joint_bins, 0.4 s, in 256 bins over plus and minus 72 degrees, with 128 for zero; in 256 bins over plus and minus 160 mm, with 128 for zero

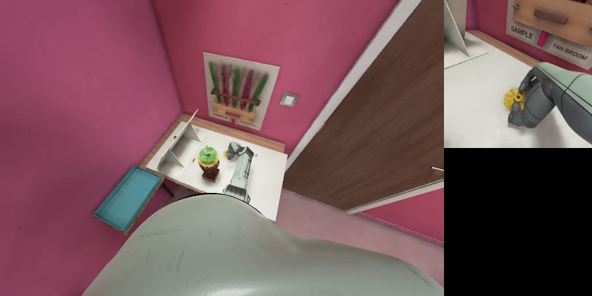R joints 31 25 49 38 -45 -25, 676 -211 30, 13 37 -92, 94 -33 0, 18, tips 22 30 129, 23 83 130, 8 52 90, -14 48 80. Torso joints 803. Base. Head -14 55. Camera 100 -17 973, 56 -14 -82, -24 -97 0

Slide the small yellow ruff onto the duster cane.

128 131 120 131 132 123 23 128 131 128 128 124 128 128 128 128 128 128 127 128 128 128 128 128 128
